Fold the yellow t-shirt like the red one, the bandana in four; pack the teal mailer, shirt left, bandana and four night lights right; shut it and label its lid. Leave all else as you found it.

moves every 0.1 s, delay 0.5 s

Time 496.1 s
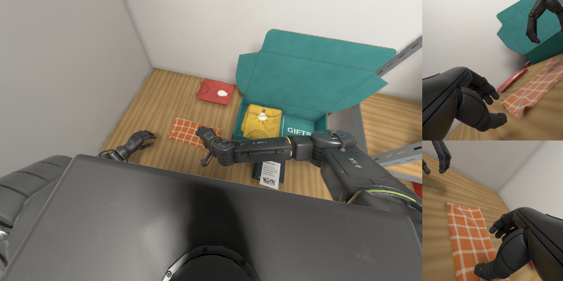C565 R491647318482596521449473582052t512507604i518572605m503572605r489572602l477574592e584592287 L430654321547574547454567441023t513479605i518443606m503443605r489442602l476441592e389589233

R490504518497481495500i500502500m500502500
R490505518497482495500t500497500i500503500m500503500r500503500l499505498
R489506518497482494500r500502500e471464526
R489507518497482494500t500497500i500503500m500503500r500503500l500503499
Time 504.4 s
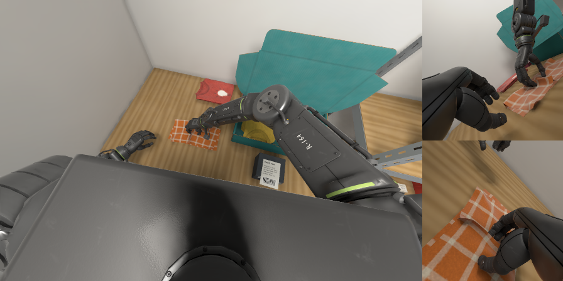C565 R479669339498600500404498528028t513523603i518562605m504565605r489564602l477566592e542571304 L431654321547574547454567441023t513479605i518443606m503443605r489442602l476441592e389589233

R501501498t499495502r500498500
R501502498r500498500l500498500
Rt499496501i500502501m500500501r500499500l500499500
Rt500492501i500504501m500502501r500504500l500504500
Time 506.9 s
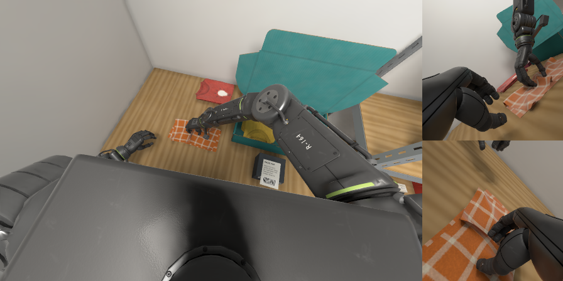C565 R478669339499600500404499529037t512514605i517563606m504563605r489563602l477565592e542571305 L431654321547574547454567441023t513479605i518443606m503443605r489442602l476441592e389589233

Rt500493500
R501501499
Rt500493500i500503500m500503500r500502500l500502500
Rt501495500i500502500m500502500r500501500l500501500
Rt500492499i500504500m500506500r500504500l500504500
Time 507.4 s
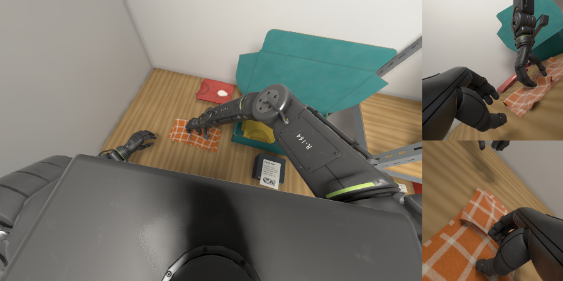C565 R479669339499600500404499529041t513512605i517565606m503565605r489566602l477567592e542571304 L431654320547574547454567441023t513479605i518443606m503443605r489442602l476441592e389589233

Rt500494499m500503500r500502500l500502500
R501502498t500492499i500505500m500506500r500505500l500503499
R501501498i500503500r500503500
Rt500494500i500506500m500508500r500505500l500504499
R501501499t500496500m500507500r500502500
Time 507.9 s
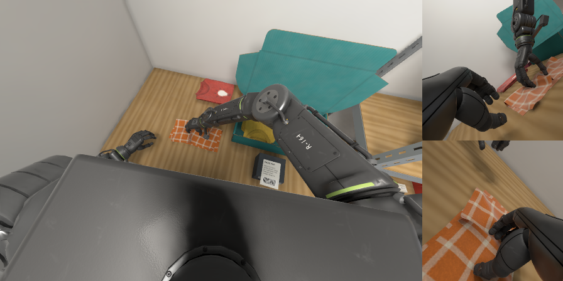C565 R479669339499600500404499529050t513507605i517569606m503569605r489569602l477571592e542571304 L431654320547574547454567441023t513479605i518443606m503443605r489442602l476441592e389589233

Rt500495499i500507499m500509499r500504500l500504499
Rt501496499i500504499m500508499
R501501499t500494500i500503500m500508500r500505500l500503499
Rt500497500i500500501m500502500r500502500l500502499
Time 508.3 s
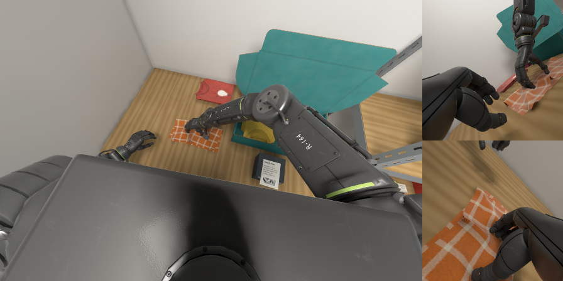C565 R479669339498600500404498529061t513500604i517573606m503574605r489574602l477575591e542571304 L431654320547574547454567441023t513479605i518443606m503443605r489442602l476441592e389589233

R501501498t500495499i500503500r500504500l500504498
R501502499m500498501
Rt500497500
Ri500503500
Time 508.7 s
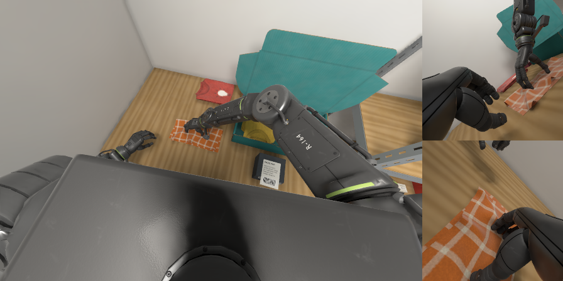C565 R479669339499600500404498529073t513496603i518580605m503583604r489578602l477579590e542571304 L431654320547574547454567441023t513479605i518443606m503443605r489442602l476441592e389589233

Rt500500501
Rt500501500i500499500m500499500
Rt500505501i500497500r500496500l500499501
Rt500513502i500494501m500497500r500495500l500496502
